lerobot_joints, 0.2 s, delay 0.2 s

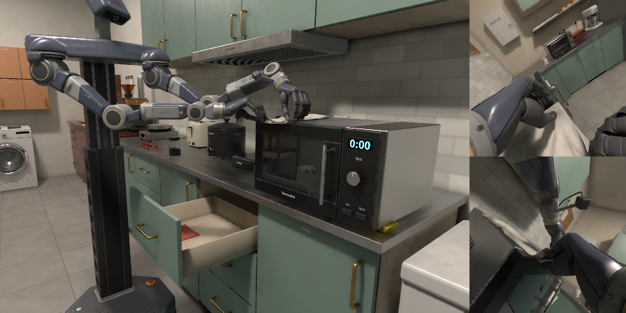R joints -48 61 3 29 3 1 -6, 604 383 1196, 56 59 -58, 39 43 82, 0, tips 14 43 125, 20 53 126, 3 51 125, -13 47 122, -28 49 109. L joints 31 69 -1 41 42 -70 -36, 721 413 1210, 30 -22 -93, -93 13 -33, 23, tips 16 -28 125, 21 -65 125, 4 -65 126, -13 -66 121, -28 -68 109. Torso joints 744. Camera 1411 -347 1271, -78 59 -19, 60 80 0
{"right_j1.pos": -48.4, "right_j2.pos": 61.3, "right_j3.pos": 2.7, "right_j4.pos": 29.4, "right_j5.pos": 3.5, "right_j6.pos": 1.2, "right_j7.pos": -6.2, "right_grip.pos": 0, "right_thumb_x.pos": 13.8, "right_thumb_y.pos": 42.5, "right_thumb_z.pos": 125.0, "right_index_x.pos": 20.1, "right_index_y.pos": 52.7, "right_index_z.pos": 126.2, "right_middle_x.pos": 3.2, "right_middle_y.pos": 50.9, "right_middle_z.pos": 125.3, "right_ring_x.pos": -12.6, "right_ring_y.pos": 47.2, "right_ring_z.pos": 122.0, "right_little_x.pos": -27.8, "right_little_y.pos": 49.4, "right_little_z.pos": 109.4, "left_j1.pos": 30.7, "left_j2.pos": 69.4, "left_j3.pos": -1.3, "left_j4.pos": 41.4, "left_j5.pos": 42.3, "left_j6.pos": -70.0, "left_j7.pos": -35.7, "left_grip.pos": 24, "left_thumb_x.pos": 15.7, "left_thumb_y.pos": -27.7, "left_thumb_z.pos": 124.6, "left_index_x.pos": 20.9, "left_index_y.pos": -65.3, "left_index_z.pos": 125.0, "left_middle_x.pos": 4.0, "left_middle_y.pos": -65.5, "left_middle_z.pos": 125.6, "left_ring_x.pos": -13.0, "left_ring_y.pos": -65.9, "left_ring_z.pos": 121.3, "left_little_x.pos": -27.8, "left_little_y.pos": -67.6, "left_little_z.pos": 109.0, "t1.pos": 743.7}

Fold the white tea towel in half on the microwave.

{"right_j1.pos": -48.4, "right_j2.pos": 61.3, "right_j3.pos": 2.6, "right_j4.pos": 29.3, "right_j5.pos": 3.5, "right_j6.pos": 1.2, "right_j7.pos": -6.1, "right_grip.pos": 0, "right_thumb_x.pos": 16.5, "right_thumb_y.pos": 62.3, "right_thumb_z.pos": 117.4, "right_index_x.pos": 19.6, "right_index_y.pos": 40.1, "right_index_z.pos": 121.6, "right_middle_x.pos": 3.9, "right_middle_y.pos": 46.1, "right_middle_z.pos": 122.9, "right_ring_x.pos": -12.6, "right_ring_y.pos": 47.2, "right_ring_z.pos": 122.0, "right_little_x.pos": -27.7, "right_little_y.pos": 50.2, "right_little_z.pos": 109.4, "left_j1.pos": 30.3, "left_j2.pos": 70.2, "left_j3.pos": -1.2, "left_j4.pos": 39.3, "left_j5.pos": 42.4, "left_j6.pos": -68.7, "left_j7.pos": -36.6, "left_grip.pos": 23, "left_thumb_x.pos": 13.6, "left_thumb_y.pos": -27.5, "left_thumb_z.pos": 124.7, "left_index_x.pos": 21.0, "left_index_y.pos": -65.7, "left_index_z.pos": 124.7, "left_middle_x.pos": 4.1, "left_middle_y.pos": -65.4, "left_middle_z.pos": 125.6, "left_ring_x.pos": -13.0, "left_ring_y.pos": -66.0, "left_ring_z.pos": 121.3, "left_little_x.pos": -27.8, "left_little_y.pos": -67.9, "left_little_z.pos": 108.7, "t1.pos": 743.5}
